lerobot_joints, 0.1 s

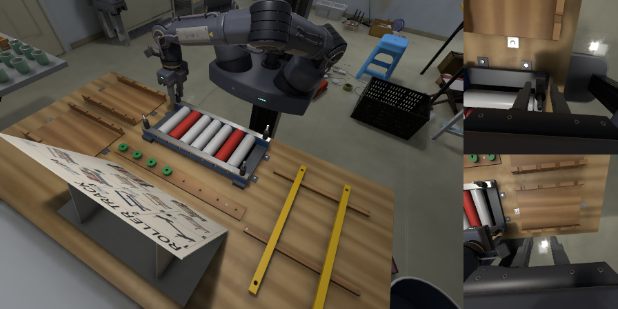R joints -17 14 -38 89 -11 73 -19, 423 -383 1060, 0 0 -100, 3 -100 0, 34. L joints -26 76 46 75 -62 73 -3, 379 -210 872, 0 -2 -100, -100 -2 0, 34. Torso joints 506. Camera 878 279 1372, -57 -27 -77, -50 86 7
{"right_j1.pos": -17.2, "right_j2.pos": 13.6, "right_j3.pos": -38.4, "right_j4.pos": 89.2, "right_j5.pos": -10.8, "right_j6.pos": 73.4, "right_j7.pos": -18.9, "right_grip.pos": 31, "left_j1.pos": -25.8, "left_j2.pos": 76.2, "left_j3.pos": 46.2, "left_j4.pos": 75.0, "left_j5.pos": -61.8, "left_j6.pos": 73.0, "left_j7.pos": -2.6, "left_grip.pos": 31, "t1.pos": 506.1}

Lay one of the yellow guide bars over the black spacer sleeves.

{"right_j1.pos": -17.2, "right_j2.pos": 13.5, "right_j3.pos": -38.4, "right_j4.pos": 89.2, "right_j5.pos": -10.8, "right_j6.pos": 73.4, "right_j7.pos": -18.9, "right_grip.pos": 31, "left_j1.pos": -26.1, "left_j2.pos": 73.8, "left_j3.pos": 47.2, "left_j4.pos": 74.7, "left_j5.pos": -60.0, "left_j6.pos": 75.1, "left_j7.pos": -3.4, "left_grip.pos": 31, "t1.pos": 506.2}
